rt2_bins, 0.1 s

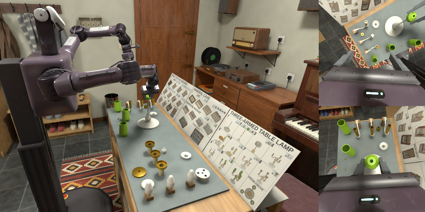R 574 114 223, 3 61 -79, 100 -3 2, 41. L 528 363 371, 18 -11 -98, -53 -85 0, 110. Base. Camera 195 -1059 714, 34 85 -41, 93 -36 1

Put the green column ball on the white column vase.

0 128 128 128 128 128 128 252 128 128 128 128 128 128 0 128 128 128
